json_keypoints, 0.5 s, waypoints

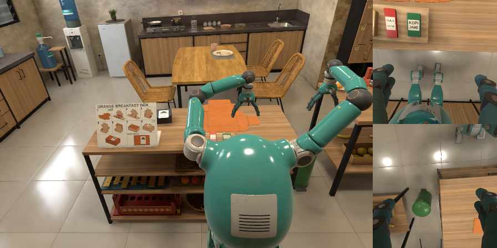R 412 -472 1117, 0 0 -100, 0 100 0, 126, tips 0 -75 146, 12 74 147, -12 74 147. L 436 -52 1066, 0 0 -100, 0 -100 0, 126, tips 0 75 145, 12 -74 147, -12 -74 147. Base. Camera -823 182 1813, 84 8 -54, 6 -100 -6
{"right": {"points": [411.4, -472.3, 1236.8, 411.5, -545.4, 1116.8, 411.5, -399.3, 1116.7], "thumb": [0.0, -74.9, 145.6], "index": [11.5, 73.6, 146.7], "middle": [-11.5, 73.6, 146.7]}, "left": {"points": [435.6, -52.2, 1186.1, 435.9, -125.5, 1066.2, 436.0, 20.6, 1065.9], "thumb": [0.0, 75.1, 145.4], "index": [11.5, -74.0, 146.6], "middle": [-11.5, -74.0, 146.6]}, "base": [0.0, 0.0, 0.000]}

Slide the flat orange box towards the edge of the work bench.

{"right": {"points": [412.0, -473.1, 1236.3, 412.0, -546.0, 1116.2, 412.0, -399.9, 1116.3]}, "left": {"points": [436.3, -53.2, 1185.8, 436.4, -126.4, 1065.9, 436.5, 19.7, 1065.7]}, "base": [38.3, -77.0, 0.019]}
